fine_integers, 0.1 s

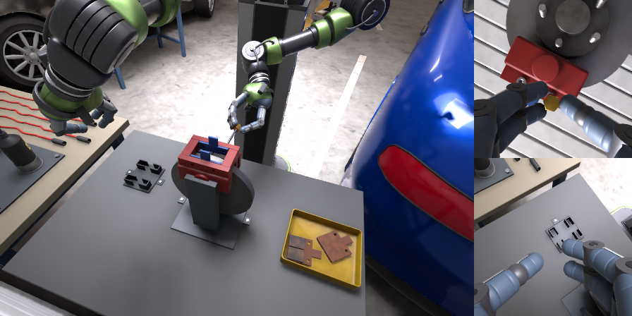R 640 -208 349, -36 -40 -84, -86 49 13, 17, tips 0 -18 145, 12 17 147, -12 17 147. L 425 43 246, 95 -17 -26, 6 92 -38, 11, tips 0 15 145, 12 -13 147, -12 -13 147. Base. Camera 913 181 675, -64 -18 -74, -31 95 3
63979,-20765,34858,13421,-22170,2182,1740,0,-1767,14511,1151,1679,14665,-1151,1686,14669,42462,4315,24557,-2152,18402,-4052,1068,0,1486,14530,1152,-1306,14662,-1151,-1279,14682,0,0,0

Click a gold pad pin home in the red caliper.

63955,-20761,34837,13421,-22171,2179,1755,0,-1830,14440,1151,1691,14661,-1152,1675,14618,42463,4315,24554,-2152,18404,-4051,424,0,1344,14531,1151,-805,14662,-1151,-901,14675,0,2,2
